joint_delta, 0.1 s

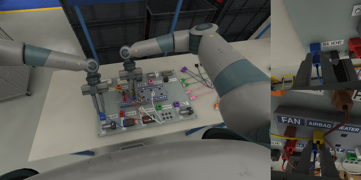R joints 82 21 -106 92 -66 85 67, 453 -68 57, -56 -2 -82, 0 -100 2, 19. L joints 92 26 -125 104 -56 71 61, 388 135 54, -64 1 -77, 0 -100 -1, 19. Torso joints 797. Base. Head -11 57. Camera 123 -13 646, 53 -10 -84, -19 -98 0

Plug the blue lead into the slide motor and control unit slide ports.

R501502499506496496505481 L498505498518481484518481 T498 B500500500
